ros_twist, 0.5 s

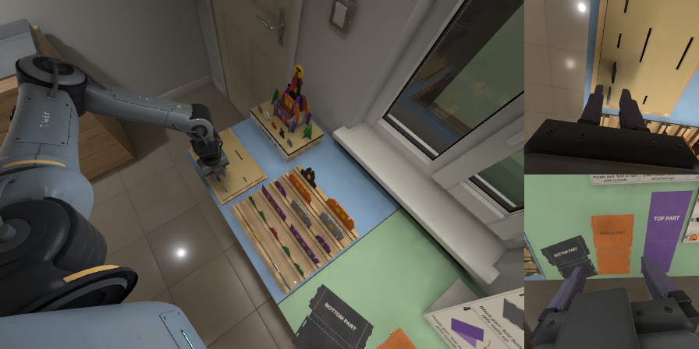R 370 -385 254, 0 0 -100, 0 -100 0, 94. L 339 441 84, 0 0 -100, 99 -15 0, 28. Base. Head 47 63. Camera 203 47 838, 31 34 -89, 74 -68 0

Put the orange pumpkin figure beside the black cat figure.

right_twist: {linear: {x: 0.000, y: 0.000, z: 0.000}, angular: {x: 0.00, y: 0.00, z: 0.00}}
right_gripper: {position: 0.094}
left_twist: {linear: {x: -0.034, y: -0.223, z: -0.004}, angular: {x: 0.00, y: 0.00, z: 0.00}}
left_gripper: {position: 0.028}
cmd_vel: {linear: {x: 0.000, y: 0.000}, angular: {z: 0.000}}
head: {pan: 0.00, tilt: 0.00}
